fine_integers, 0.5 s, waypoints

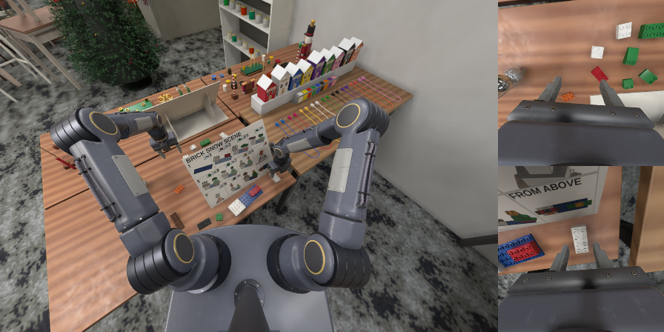R 476 -147 60, 0 0 -100, 50 -87 0, 46. L 552 399 136, -1 -1 -100, 43 -90 0, 74. Base. Head 0 58. Camera 43 1 834, 53 0 -85, 0 -100 0
47582,-14670,6012,-30340,-8124,61,4625,55223,39893,13624,30607,6858,-123,7420,0,0,0,-10,10135

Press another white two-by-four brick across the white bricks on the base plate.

47679,-14580,5046,-30148,-8842,73,4625,56019,39776,11168,30754,6514,43,7420,-4,12,-6,2,10114
